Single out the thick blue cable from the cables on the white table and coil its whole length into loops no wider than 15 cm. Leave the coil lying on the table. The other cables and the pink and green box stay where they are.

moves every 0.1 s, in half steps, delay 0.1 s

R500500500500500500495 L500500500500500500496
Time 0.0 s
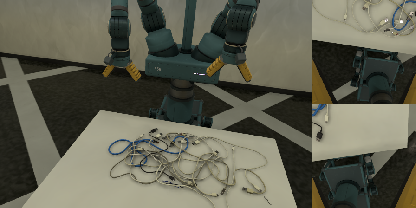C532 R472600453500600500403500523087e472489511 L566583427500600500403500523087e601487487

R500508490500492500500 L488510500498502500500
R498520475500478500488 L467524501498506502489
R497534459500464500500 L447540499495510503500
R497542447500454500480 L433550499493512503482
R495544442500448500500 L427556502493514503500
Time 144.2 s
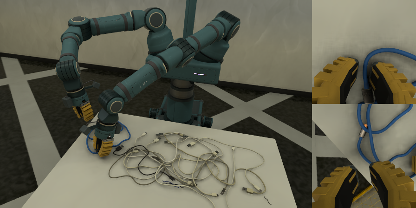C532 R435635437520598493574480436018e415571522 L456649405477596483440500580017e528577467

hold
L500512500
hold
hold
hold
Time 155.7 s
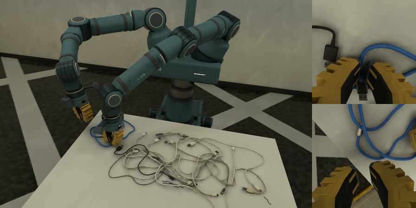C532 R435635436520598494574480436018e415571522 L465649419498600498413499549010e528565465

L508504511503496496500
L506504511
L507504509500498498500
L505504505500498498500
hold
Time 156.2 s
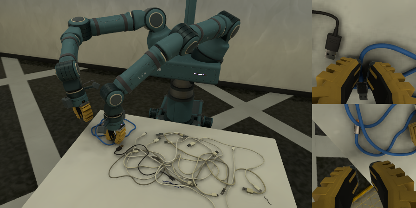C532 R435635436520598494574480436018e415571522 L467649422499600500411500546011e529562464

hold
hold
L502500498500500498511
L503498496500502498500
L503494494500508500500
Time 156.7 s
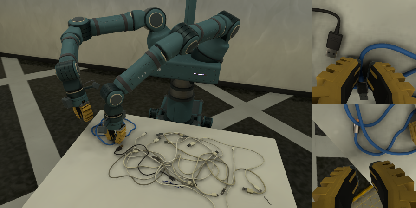C532 R435635436520598494574480436018e415571522 L467649422500600500411500545010e529562464

L501488492500514500500
L499480492500518500500
L497480491500518500500
L499486494
L500496498500504500500
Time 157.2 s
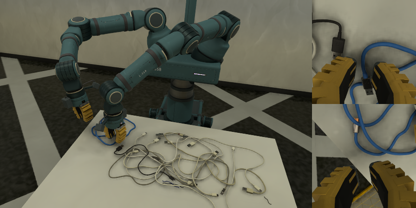C532 R435635436520598494574480436018e415571522 L467645419500600500418500557022e530561464

hold
hold
L500508500500494500497
L500516500500488500500
L500518500500486500500
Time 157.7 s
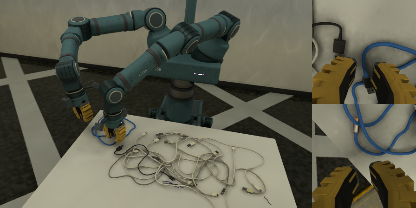C532 R435635436520598494574480436018e415571522 L467645419500600500417500556022e530562464

L500516498500486500495
L500514498500488500500
L500514500500490500500
L502514500
L502516500500498500481
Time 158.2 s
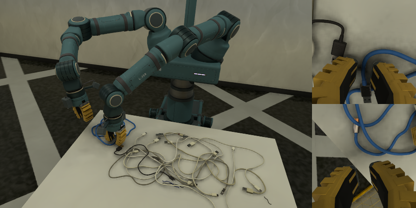C532 R435635437520598493574480436018e415571522 L467649419500600500411500546020e529565465

L504518501
L499518504
L500516500
hold
hold
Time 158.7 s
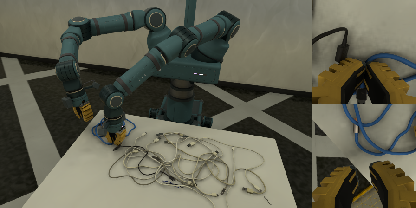C532 R435635437520598493574480436018e415571522 L467650419500600499411500545000e529565465

hold
hold
hold
hold
hold
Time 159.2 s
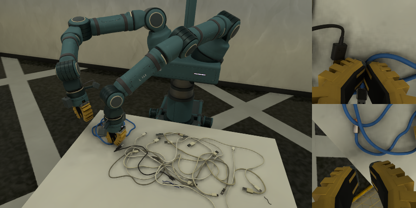C532 R435635437520598493574480436018e415571522 L467650419500600500411500545000e529565465

hold
hold
hold
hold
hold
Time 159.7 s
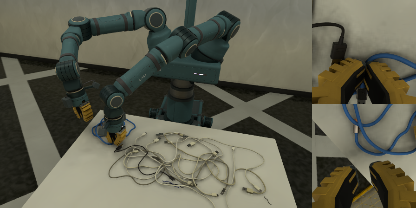C532 R435635437520598493574480436018e415571522 L467650419500600500411500545000e529565465

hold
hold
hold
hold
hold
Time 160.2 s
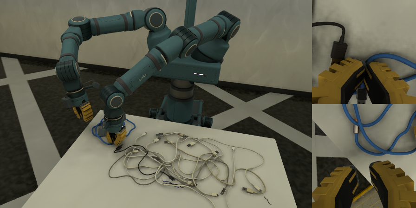C532 R435635437520598493574480436018e415571522 L467650419500600500411500545000e529565465

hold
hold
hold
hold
L500506500
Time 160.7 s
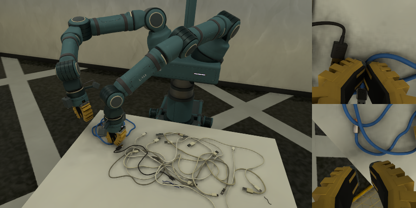C532 R435635437520598493574480436018e415571522 L467650419500600500411500545000e529565465

L498502500
L494502501
L489502502500496500500
L485502504
L486502502500496500517
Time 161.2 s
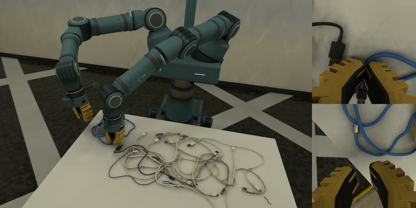C532 R435635436520598494574481436018e415571522 L466650419500600500410500544000e528566465

L492500501
hold
L500500500
L500498500
hold
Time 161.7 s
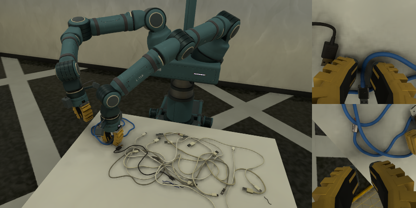C532 R435635436520598494574481436018e415571522 L464650420500600500409500542019e526568467

hold
hold
L498506498500502500500
L498512498500504500500
L498514500
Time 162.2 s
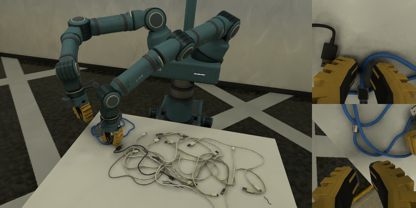C532 R435635436520598494574480436018e415571522 L464650419500600500410500543019e526569467

L500514500502500500490
L500514500502500500490
L500514500500500500490
hold
hold
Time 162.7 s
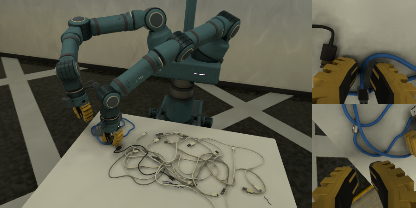C532 R435635437520598493574480436018e415571522 L464650419500600500410500544014e526571467

L500514500500500500494
L500514500500500500494
L500514500500500500494
L500514500500500500494
hold
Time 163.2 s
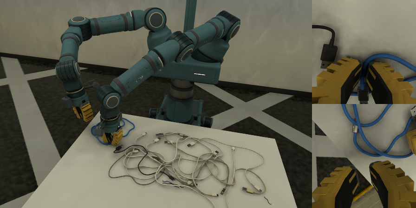C532 R435635437520598493574480436018e415571522 L464650419500600500410500544006e526571467

hold
hold
hold
hold
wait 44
L498508502
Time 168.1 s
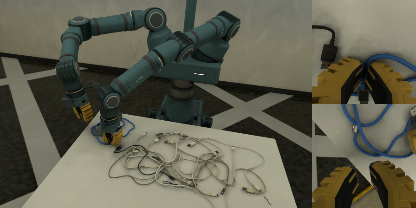C532 R435635437520598493574480436018e415571522 L464650419500600500410500544005e526571467

L498504502
L498500502
L498494502
L500488500
L500486500
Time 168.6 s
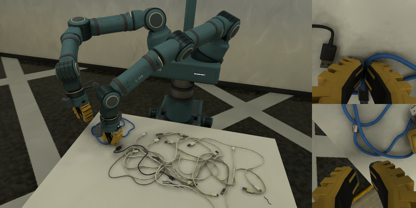C532 R435635436520598494574480436018e415571522 L464649419500600500410500544004e526570467

L500492500
hold
hold
L503494496499504504500
L503486494496508510500
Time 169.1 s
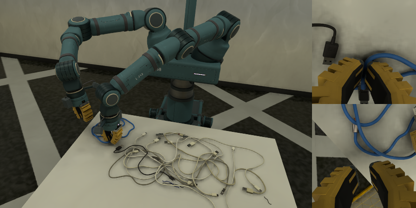C532 R435635436520598494574480436018e415571522 L464648419499600500410500544004e526568467

L505480493493508515500
L506478491491510517500
L506478491491510515500
L505482495494508513500
L505486495496506512500
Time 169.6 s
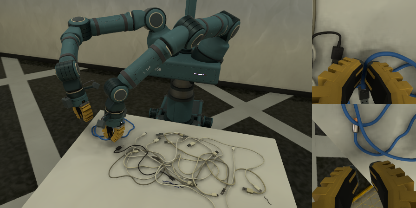C532 R435635436520598494574480436018e415571522 L465643417486599494415491552004e533555462

L503490496497506508500
L502494498
hold
L500500500
hold
R502500500500498500500
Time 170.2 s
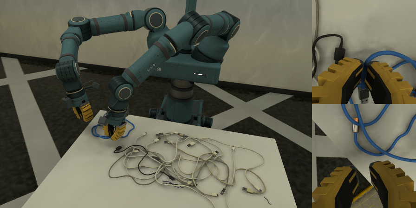C532 R435635436520598494574480436018e415571522 L466641416481598492417488555004e536551460

R510504504500490502500
R519510509499482504500
R528514513497474508500
R534516514497470508500
R532520513497468508500e503510494
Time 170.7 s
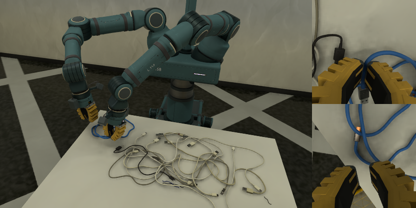C532 R440637438517598495584483449018e415571522 L465641417481598492417488555004e536551460

R531524511499470508500
R521530508499480506500
R512534502500490502500
R506530501500494502500
R504522501
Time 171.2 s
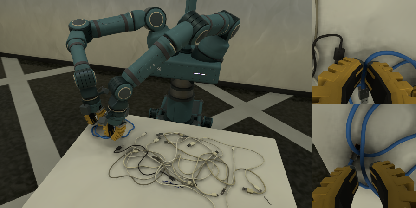C532 R445645440513599497593487467018e416574520 L465641416481598492417488555004e536551460

R502512500
hold
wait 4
R502500500
hold
hold
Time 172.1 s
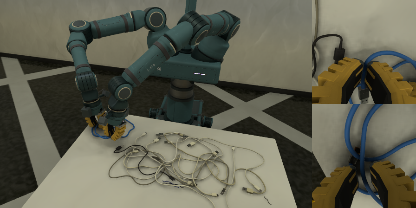C532 R446647441512599497594487467018e417575520 L465641417481598492417488555004e536551460

hold
R498500502500500500482
R498502502
hold
hold
hold
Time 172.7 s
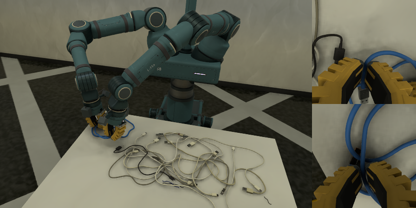C532 R446647441512599497594487467004e416575520 L465641417481598492417488555004e536551460

hold
R500496500499500494500
R498492500496500487500e496516513
R498490500496500487500
R498492502498500489500
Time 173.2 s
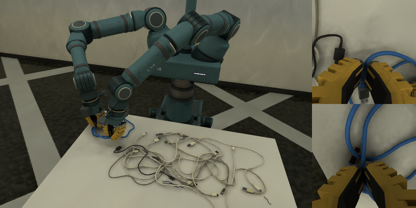C532 R446646441517598496593483467002e416576522 L465641416481598492417488555004e536551460

R500494500499500494500
hold
R500500500
hold
L502500500
R500500500500502498500 L507498507502498502500
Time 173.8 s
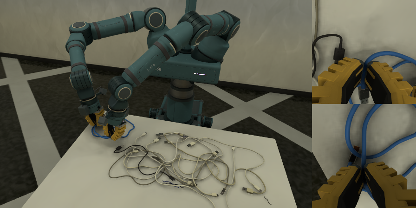C532 R445645441522597494592478468002e415577523 L465641417481598492417488555004e536551460

R500500500500504498500 L516498515502496502500
R500498500503506496500 L522496524501494504500e522468491
R500498500503506496500 L523494530503492505500
R498498500503506496500 L523494532505490505500
R498498500505508497500 L521496534504486503500
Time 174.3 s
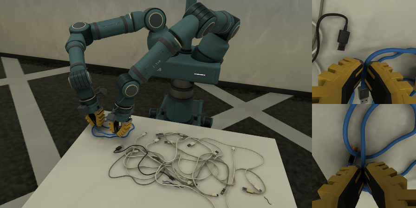C532 R445645441524597495590476463002e415578523 L471640422478597493415484550004e541544459

R500498500505508497500 L520496538504484503500
R500498500503508496500 L518496539506484503500
R500498500503508496500 L516498537506484503500
R500498500503506496500 L510498540504484501500
R498498500503506496500 L507496542504484501500
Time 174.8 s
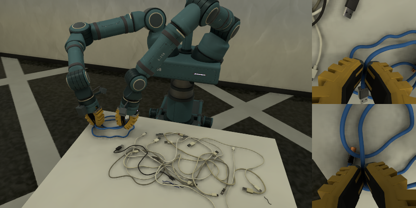C532 R445644441527596496586474456002e416578523 L476639434476597494408480535004e542532462

R498498502505508497500 L505498541504482501500
R500498500505508497500 L504498539504480503500
R500498500503508496500 L499498542504480503500
R498498500503508496500 L495500542504480503500
R498498500505508497500 L492500539504480503500
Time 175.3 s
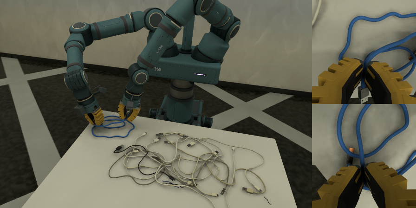C532 R445644441530595497582473449002e416578523 L476638444476597493404477518004e538526468

R500498500505506497500 L490500537504480501500
R500498500503506496500 L491498531502482500500
L492498523500488500495
R500500500500502500500 L495500515500490500500
R500500500500502500500
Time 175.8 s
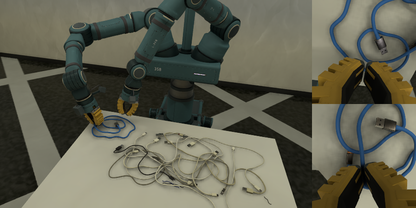C532 R445643441533594498578472445002e416578523 L474638452476597491403476503003e531522476

hold
L500500500
L500500500500500500506
R504500503499496504500 L503498494500506500500
R511502508496490510500 L508496489498516498508
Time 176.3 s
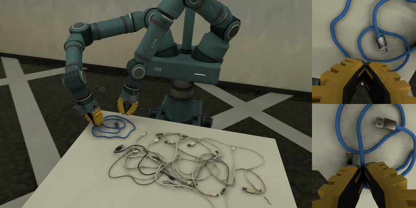C532 R445643441532595498578472445002e416578523 L474638453476597490403476502000e530522478

R516504511493486515500 L513494482496526497500
R518504515492484521500 L516494478496534497511
R516508513495486519500 L518494477497536495500
R513512508497490516500 L518492475497536495500
R507514505500494512500 L516492474497536495500
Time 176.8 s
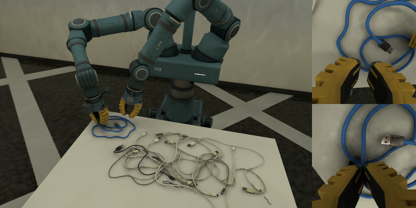C532 R449645444518598496588483456002e415574523 L478637447477597494407480529013e537523471

R504512503501498508517 L516492474495538495505
R502508502501500504500 L516494476495538495500
R502502502502500502500 L512496478497536495500
R500500500 L504498478497536495500
L495502479497536495500
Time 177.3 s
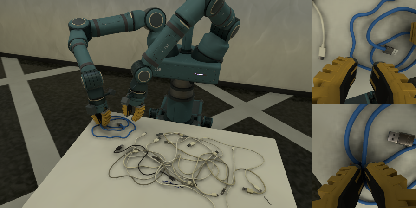C532 R450647445512599497590488458005e416573521 L482635441480598498422485561020e546526463

R498490500498496498500 L491502480497536495500
R494474499497494493500e493496515 L491504480495536495500
R485466495495488491500e493498517 L491502480495536495500
R473468492492482489500 L491502480495536495500
R466472486490480486500 L491504480497536495500
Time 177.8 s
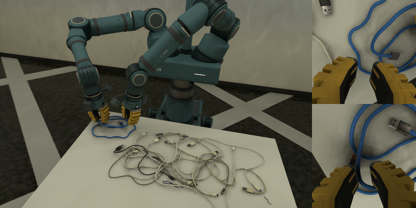C532 R447642444517598496592483465019e415572524 L479635435484599500447492585020e548533458

R460478485488478486500 L491504480497536495500
R460480483488478486500 L491504480495536495500
R464484484490482488500 L491502480494536497500
R472488487493486493500 L491506482497536495500
R479490491495488495500 L488510484497536493500
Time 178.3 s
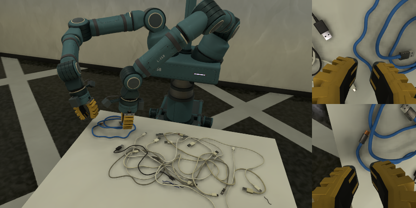C532 R437636440530595490594469485019e414573527 L477636430488599501479497598020e548540456

R489494494497492495500 L484518489497536491500
R494498499498498498500 L479522491495536491500
L481524491497532491500
R500500500 L483522493497528491500
L487518496497522493500
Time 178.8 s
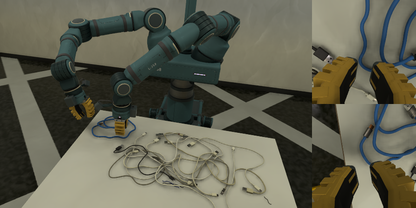C532 R435635439533594489594466489019e414574527 L472642427497600501511499599020e541550457

L488514498499518496500
L494508497498510498500
hold
L500500500500500500500
hold
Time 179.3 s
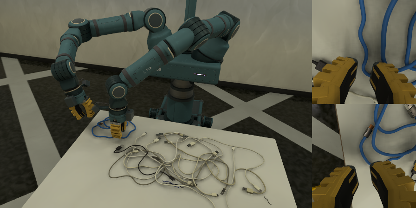C532 R435635439532594489594466489019e414574527 L470644426500600500522500597020e537555459

L500502500500500500497
L499504492
L497506481
L498510486
L500512498
L503514507
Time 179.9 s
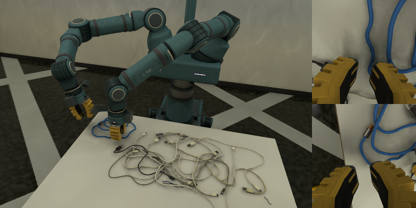C532 R435635439532594489594466489019e414574527 L470646424500600500522500597019e537559459

L502514511
L503514509
L501512506
L501510504
L500508502
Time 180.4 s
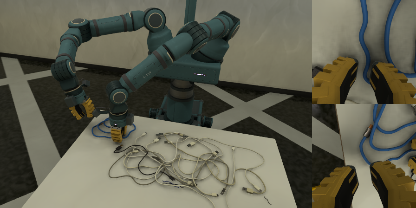C532 R435635439532594489594466489019e414574527 L471649425500600500522500597018e537559459

L500510502
L500512502500500498482
L500514502
L499514504
L501514504
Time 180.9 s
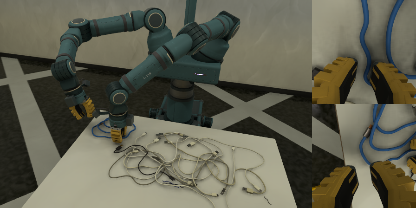C532 R435635439532594489594467489019e414574527 L471650425500600500522500598019e536560459

L500514502498500500500
hold
hold
hold
L500508498
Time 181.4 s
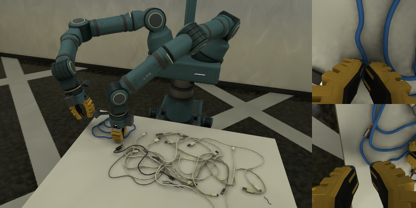C532 R435635439532594489594467489019e414574527 L471650426500600500523500597000e536560459

L500502498
L498492498499498504500
L499482496501498508500
L497472495500496512500e525482484
L497468495501496516500e532478481
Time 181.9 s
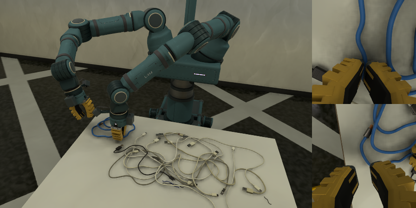C532 R435635439532594489594466489019e414574527 L470647425496600501521500598000e538558458

L495470493503494521500
L495472493502492523500
L494476497501494520500
L496478497501496518500
L496484497502496514500
